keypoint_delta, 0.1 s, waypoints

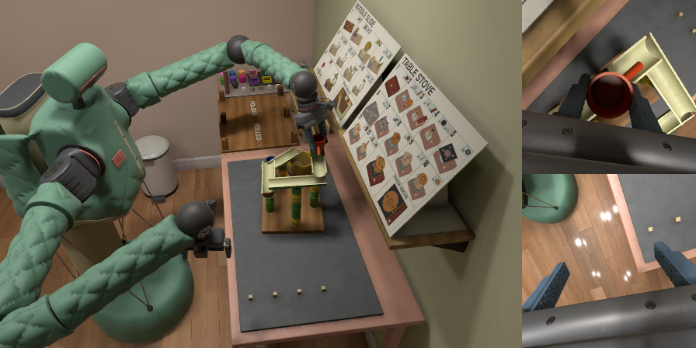R -186 880 676, -2 96 27, 100 3 -2, 110. L 165 819 1084, 25 92 -31, -78 0 -62, 47. Camera 1155, -3 66 75, 100 4 0

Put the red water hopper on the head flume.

R502501501500500497500500498 L502501499507500507491500495
